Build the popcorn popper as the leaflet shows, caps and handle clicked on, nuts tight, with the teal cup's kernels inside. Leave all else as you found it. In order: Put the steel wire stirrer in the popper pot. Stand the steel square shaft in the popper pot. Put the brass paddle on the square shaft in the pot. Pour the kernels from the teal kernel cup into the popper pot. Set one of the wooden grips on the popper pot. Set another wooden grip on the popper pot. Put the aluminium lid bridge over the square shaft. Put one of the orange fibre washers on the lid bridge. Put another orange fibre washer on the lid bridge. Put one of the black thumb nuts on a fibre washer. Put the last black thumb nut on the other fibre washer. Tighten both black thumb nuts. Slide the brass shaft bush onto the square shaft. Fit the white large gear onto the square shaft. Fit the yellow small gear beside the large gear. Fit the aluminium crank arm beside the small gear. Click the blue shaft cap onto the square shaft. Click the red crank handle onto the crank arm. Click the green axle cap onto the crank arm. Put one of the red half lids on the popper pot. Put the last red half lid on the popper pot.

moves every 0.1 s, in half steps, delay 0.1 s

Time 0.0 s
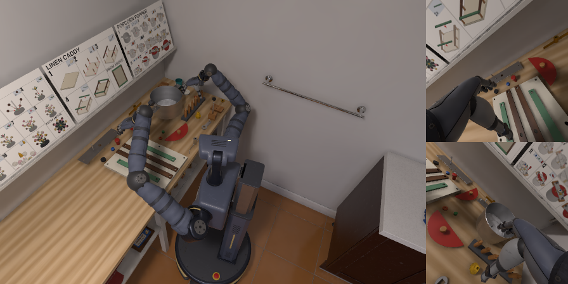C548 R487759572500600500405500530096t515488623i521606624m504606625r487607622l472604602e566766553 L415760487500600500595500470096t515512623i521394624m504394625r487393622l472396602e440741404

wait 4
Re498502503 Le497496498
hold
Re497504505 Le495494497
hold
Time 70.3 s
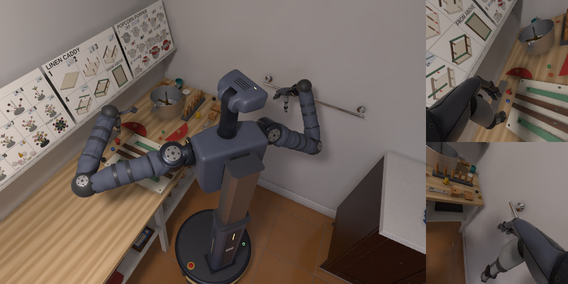C548 R611746550500600500457500590096t515488623i521606624m504606625r487607622l472604602e646754483 L398744474500600500543500410032t514477624i523430625m506429625r490460566l478461560e404716371

B500500569
B500500572
B500500574
B500500576
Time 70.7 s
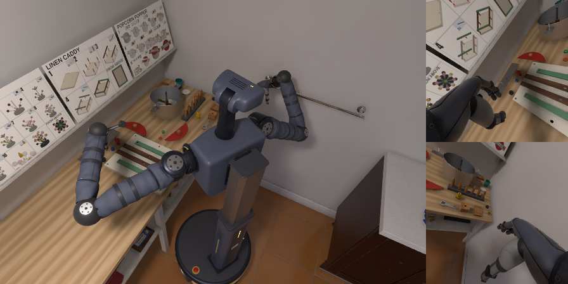C548 R586746561500600500441500581096t515488623i521606624m504606625r487607622l472604602e635754499 L390744449500600500559500419032t514477624i523430625m506429625r490460566l478461560e414716351

B500500579
B500500581
B500500583
B500500584
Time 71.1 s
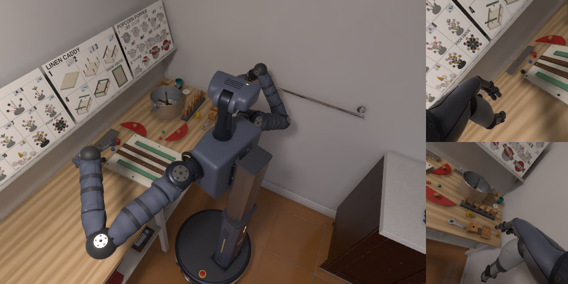C548 R548746570500600500422500562096t515488623i521606624m504606625r487607622l472604602e608754525 L388744410500600500578500437032t514477624i523430625m506429625r490460566l478461560e439716319

B500500586
B500500587
B500500588
B500500588
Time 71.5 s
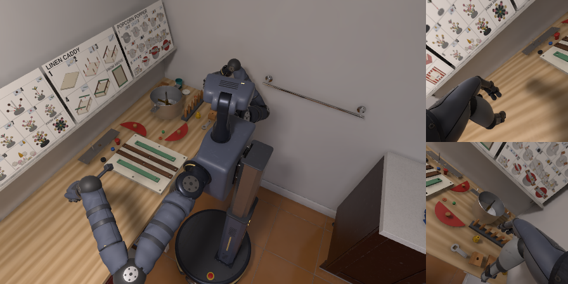C548 R509746568500600500409500541096t515488623i521606624m504606625r487607622l472604602e579754540 L396744373500600500591500459032t514477624i523430625m506429625r490460566l478461560e469716298

B500500589
B500500589
B500500589
B500500589
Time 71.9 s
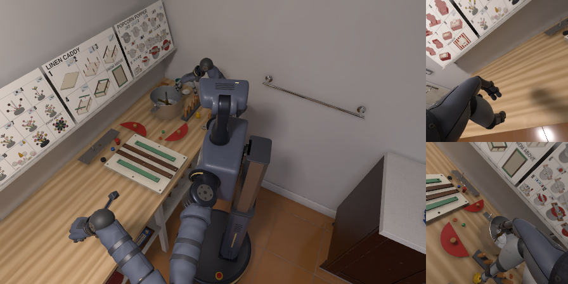C548 R476746559500600500402500518096t515488623i521606624m504606625r487607622l472604602e554754547 L411744342500600500598500481032t514477624i523430625m506429625r490460566l478461560e494716287

B500500588
B500500587
B500500587
B500500586
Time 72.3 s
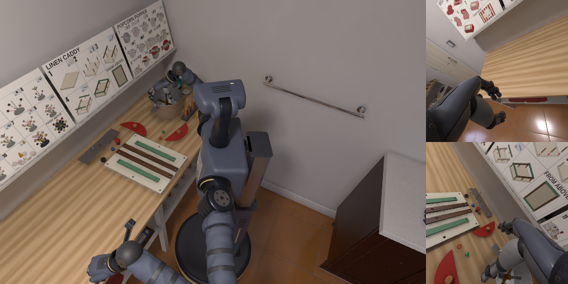C548 R438746536500600500401500489096t515488623i521606624m504606625r487607622l472604602e512754546 L439744310500600500599500511032t514477624i523430625m506429625r490460566l478461560e540716281

B500500584
B500500582
B500500580
B500500578
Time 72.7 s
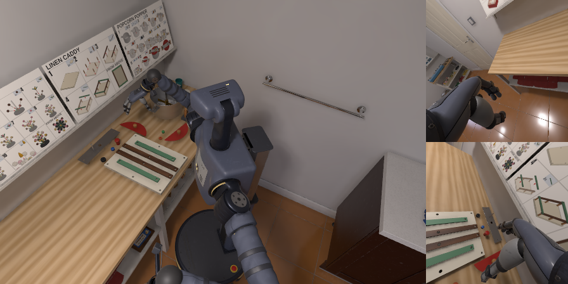C548 R413745508500600500406500465096t515488623i521606624m504606625r487607622l472604602e482754537 L469744289500600500594500535032t514477624i523430625m506429625r490460566l478461560e574716287

B500500576
B500500574
B500500571
B500500568
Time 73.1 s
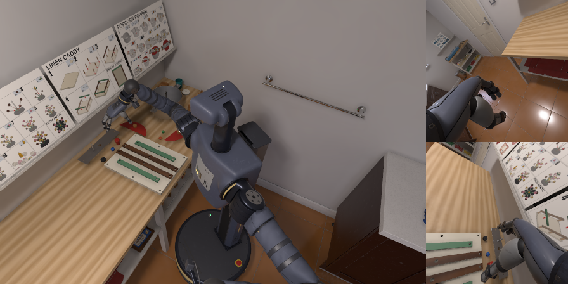C548 R397745479500600500417500445096t515488623i521606624m504606625r487607622l472604602e458754523 L500744278500600500583500555032t514477624i523430625m506429625r490460566l478461560e602716299

B500500565
B500500562
B500500558
B500500554
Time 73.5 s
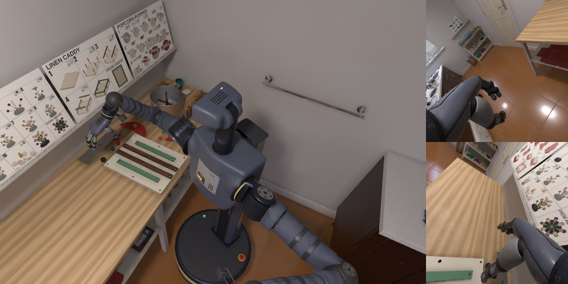C548 R388745451500600500429500430096t515488623i521606624m504606625r487607622l472604602e440754507 L528744274500600500571500570032t514477624i523430625m506429625r490460566l478461560e624716313

B500500551
B500500548
R501500503 L498498499 B500500544
B500500539
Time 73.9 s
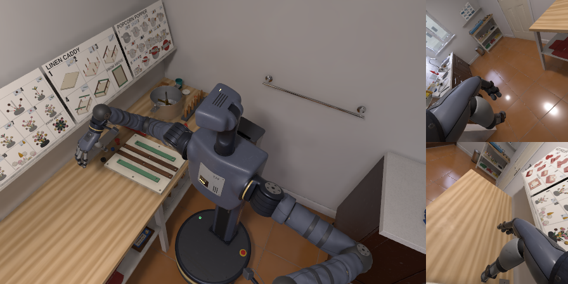C548 R385745432500600500439500421096t515488623i521606624m504606625r487607622l472604602e431754496 L548744275500600500561500579032t514477624i523430625m506429625r490460566l478461560e635716324

B500500535
L499500502 B500500531
B500500527
B500500522
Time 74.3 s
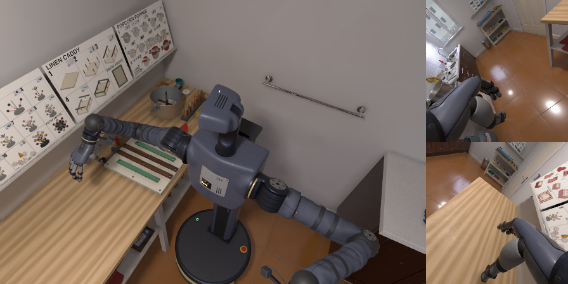C548 R385745414500600500448500414096t515488623i521606624m504606625r487607622l472604602e423754482 L565744277500600500552500586032t514477624i523430625m506429625r490460566l478461560e647716337

B500500518
R499500502 L498500499 B500500514
B500500509
B500500505
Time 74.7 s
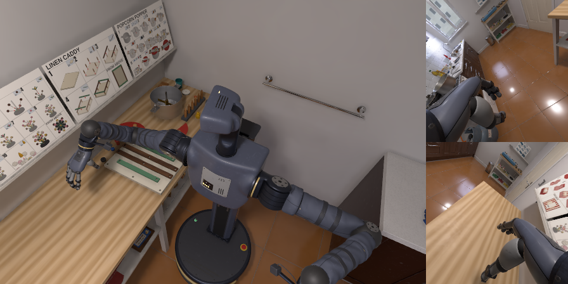C548 R385745407500600500453500412096t515488623i521606624m504606625r487607622l472604602e420754477 L572744279500600500547500588032t514477624i523430625m506429625r490460566l478461560e650716342

B495500501
B483500500
B468500500
L505496510500500500500 B455500500
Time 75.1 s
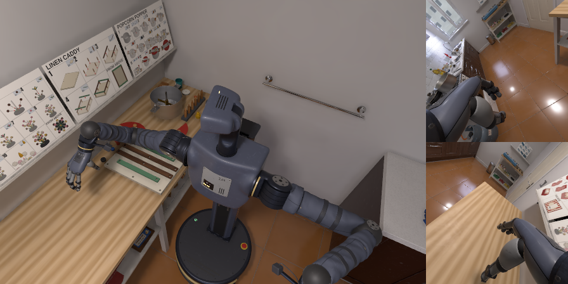C548 R387746409500600500453501412096t515488623i521606624m504606625r487607622l472604602e423754483 L574745282500600500547500588032t514477624i523430625m506429625r490460566l478461560e653715348

B447500500
B444500500
B448500500
R498500496 B458500500
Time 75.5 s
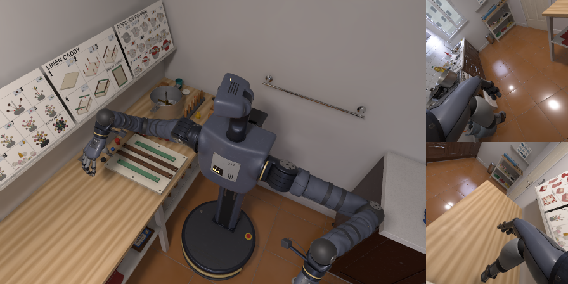C548 R398745430500600500453500412096t515488623i521606624m504606625r487607622l472604602e434754503 L585744303500600500547500588032t514477624i523430625m506429625r490460566l478461560e664715368

B472500500
B487500500
B498500495
B501500487
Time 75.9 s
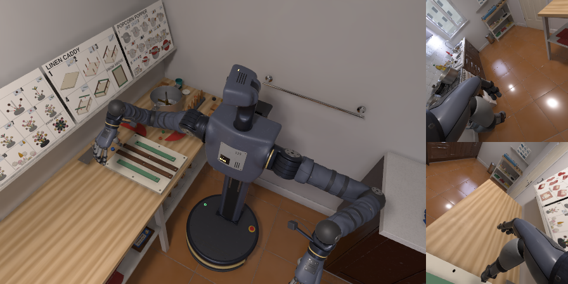C548 R403745440500600499453499412096t515488623i521606624m504606625r487607622l472604602e438754510 L590744313500600500547500588032t514477624i523430625m506429625r490460566l478461560e667715375

R498502496 B501500476
R501500506 L498498503 B500500465
B500500456
R500500504 B500500448
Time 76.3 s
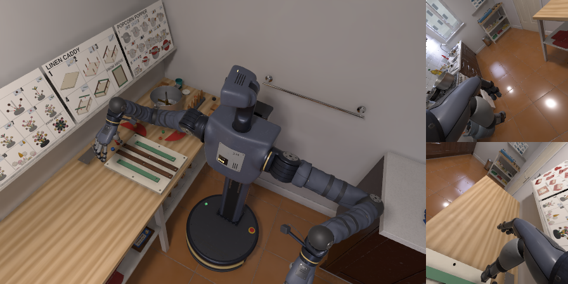C548 R402745448500600500448500415096t515488623i521606624m504606625r487607622l472604602e441754516 L580745309500600500552500585032t514477624i523430625m506429625r490460566l478461560e662715367

L498500499 B500500441
B500500434
B500500429
R502500504 L499498502 B500500424
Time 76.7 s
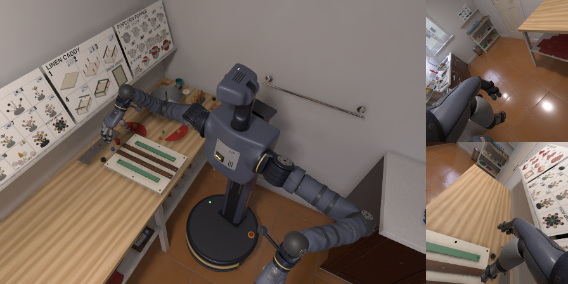C548 R403745474500600500434500425096t515488623i521606624m504606625r487607622l472604602e454754534 L555745306500600500566500575032t514477624i523430625m506429625r490460566l478461560e646715350

B500500421
L500500500500502500500 B500500419
R500500500 B500500418
L500500500 B500500418
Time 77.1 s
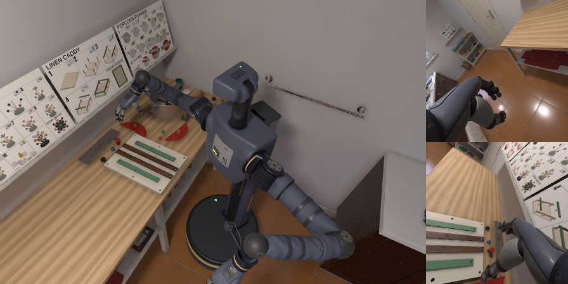C548 R414745512500600500417500445096t515488623i521606624m504606625r487607622l472604602e482755559 L517744311500600500584500554032t514477624i523430625m506429625r490460566l478461560e611715327

B500500420
B500500423
B500500427
B500500433
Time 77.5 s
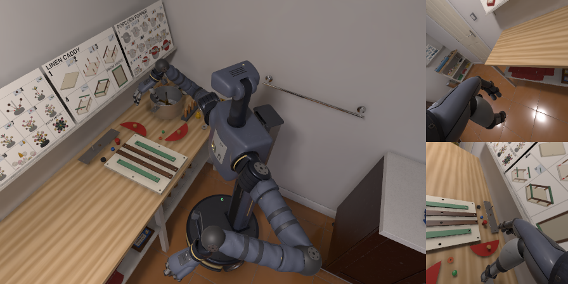C548 R432745543500600500406500466096t515488623i521606624m504606625r487607622l472604602e508755573 L484744323500600500594500533032t514477624i523430625m506429625r490460566l478461560e581715317

B500500440
R498500499 B500500447
L501500498 B500500455
L501500498 B500500464
